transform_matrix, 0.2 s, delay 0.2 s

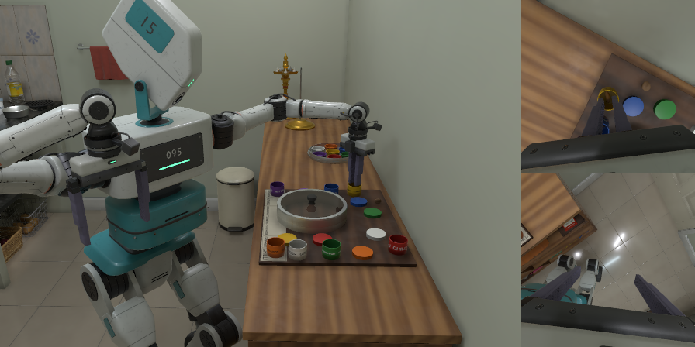R 300 -261 1024, 0 0 -100, 0 -100 0, 128. L 283 680 827, 0 0 -100, 98 -22 0, 19. Base. Camera 1118 -648 1491, -65 66 -38, 71 70 -1
right matrix: 1.000 -0.001 0.001 0.300 -0.001 -1.000 0.002 -0.261 0.001 -0.002 -1.000 1.024; gripper: 0.128
left matrix: 0.217 0.976 0.001 0.283 0.976 -0.217 0.004 0.680 0.004 0.000 -1.000 0.827; gripper: 0.019
base: 0.000 0.000 0.000

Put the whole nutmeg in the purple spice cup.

left matrix: 0.242 0.970 0.001 0.285 0.970 -0.242 0.004 0.680 0.004 0.000 -1.000 0.832; gripper: 0.034
